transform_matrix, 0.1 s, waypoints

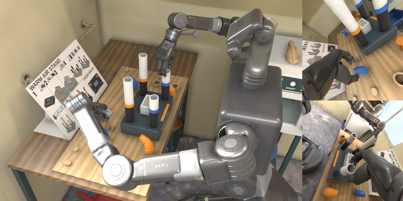R 357 -294 241, 1 0 -100, 25 97 0, 39, tips 15 20 124, 25 74 125, 6 74 125, -10 42 56, -22 42 51. L 548 3 123, 0 0 -100, -1 100 0, 41, tips 15 -19 124, 23 -75 125, 6 -75 125, -10 -40 66, -21 -39 60. Base. Camera 90 770 1009, 23 -72 -65, -95 -31 0
right matrix: -0.967 0.254 0.011 0.357 0.254 0.967 -0.005 -0.294 -0.012 -0.002 -1.000 0.241; gripper: 0.039; thumb: 0.015 0.020 0.124; index: 0.025 0.074 0.125; middle: 0.006 0.074 0.125; ring: -0.010 0.042 0.056; little: -0.022 0.042 0.051
left matrix: -1.000 -0.005 0.005 0.548 -0.005 1.000 0.002 0.003 -0.005 0.002 -1.000 0.123; gripper: 0.041; thumb: 0.015 -0.019 0.124; index: 0.023 -0.075 0.125; middle: 0.006 -0.075 0.125; ring: -0.010 -0.040 0.066; little: -0.021 -0.039 0.060
base: 0.000 0.000 0.000

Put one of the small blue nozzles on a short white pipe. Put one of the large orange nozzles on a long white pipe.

right matrix: -0.966 0.258 0.003 0.358 0.258 0.966 0.002 -0.314 -0.002 0.003 -1.000 0.269; gripper: 0.045; thumb: 0.015 0.017 0.124; index: 0.025 0.077 0.125; middle: 0.006 0.078 0.125; ring: -0.010 0.041 0.061; little: -0.021 0.039 0.058
left matrix: -1.000 -0.005 0.007 0.548 -0.005 1.000 0.001 0.003 -0.007 0.001 -1.000 0.123; gripper: 0.042; thumb: 0.015 -0.018 0.124; middle: 0.006 -0.074 0.125; ring: -0.010 -0.041 0.064
base: 0.001 0.000 0.000
